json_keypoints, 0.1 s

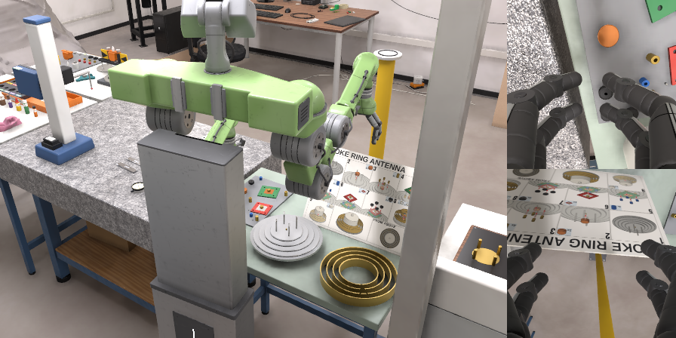R 591 -213 344, 0 0 -100, 0 100 0, 100, tips 18 -58 146, 18 58 147, -18 58 147, -18 -58 147. L 499 272 99, -1 0 -100, -30 -95 0, 20, tips 18 18 147, 18 -18 146, -18 -17 146, -18 17 146. Base. Camera -971 -641 1139, 76 41 -50, 47 -88 -2
{"right": {"points": [591.4, -212.8, 463.8, 591.2, -273.0, 343.9, 591.3, -153.0, 343.7], "thumb": [18.4, -58.1, 146.4], "index": [18.4, 57.9, 146.9], "middle": [-18.4, 57.9, 146.9], "ring": [-18.4, -57.8, 146.9]}, "left": {"points": [499.8, 271.9, 218.9, 492.9, 252.8, 98.9, 505.0, 290.7, 98.8], "thumb": [18.4, 18.1, 146.9], "index": [18.4, -17.7, 146.5], "middle": [-18.4, -17.3, 146.4], "ring": [-18.4, 17.3, 146.4]}, "base": [0.0, 0.0, 0.000]}

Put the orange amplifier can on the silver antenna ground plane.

{"right": {"points": [591.3, -212.9, 463.7, 591.2, -273.2, 343.8, 591.2, -152.8, 343.7], "thumb": [18.4, -58.3, 147.1], "index": [18.4, 58.2, 146.9], "middle": [-18.4, 58.2, 146.9], "ring": [-18.4, -57.5, 146.9]}, "left": {"points": [509.6, 262.5, 208.5, 503.0, 243.4, 88.6, 516.1, 281.0, 88.5], "thumb": [18.4, 18.2, 146.9], "index": [18.4, -17.7, 146.6], "middle": [-18.4, -17.7, 146.5], "ring": [-18.4, 17.7, 146.5]}}
